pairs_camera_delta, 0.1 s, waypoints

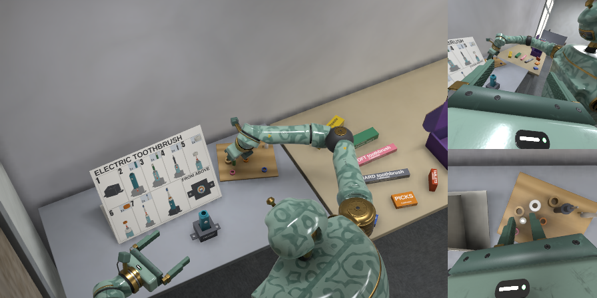R 37 20 2126, -26 31 92, 76 -51 39, 30. L -145 268 1575, 70 -52 49, 72 52 -47, 110. Base. Camera 1729, -2 -63 -77

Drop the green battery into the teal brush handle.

R: position x=+0 y=+6 z=+7 rotation rx=+0.0 ry=+0.0 rz=-0.2 | L: position x=+0 y=+0 z=+0 rotation rx=-0.3 ry=+0.7 rz=+0.2 | base forward=+0 left=+0 turn_left=+0.0
